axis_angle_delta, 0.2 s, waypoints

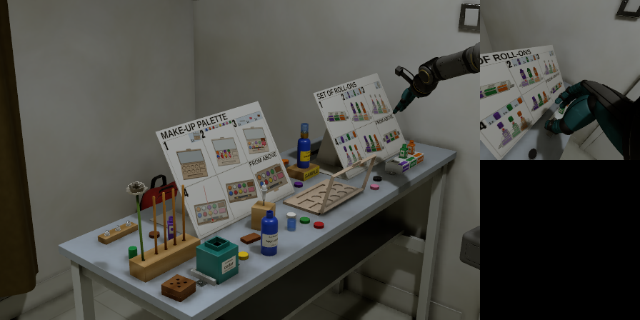R 609 -111 240, 52 21 -83, 37 -93 0, 35, tips 12 15 105, 18 63 106, 4 63 105. Base. Camera -517 1425 739, 73 -59 -34, -63 -78 0

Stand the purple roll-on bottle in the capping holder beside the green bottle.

position: 0.0 0.0 0.0; rotation: -0.56 -0.71 0.42 0.1; gripper: 3.6; thumb: 0.0 0.0 0.0; index: 0.0 0.0 0.0; middle: 0.0 0.0 0.0
base: -1.2 5.2 -2.2
